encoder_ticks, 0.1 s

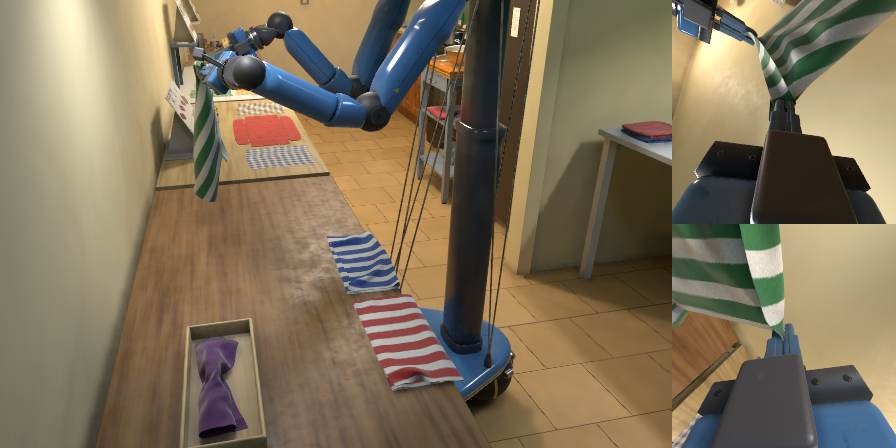R joints -10 19 119 -10 -74 -83, 668 -147 1285, 91 -1 -42, 42 0 91, 5. L joints 7 30 88 74 -78 165, 683 83 1292, 43 -89 -13, 61 40 -69, 2. Torso joints 836. Base. Camera 649 1578 1540, -17 -89 -42, -98 20 -2
1931,2262,3405,1934,1208,1108,5,2133,2389,3052,2894,1165,3929,2,836,0,0,2048

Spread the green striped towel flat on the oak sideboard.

1931,2262,3405,1933,1208,1108,0,2133,2389,3052,2896,1165,3929,0,836,0,0,2048
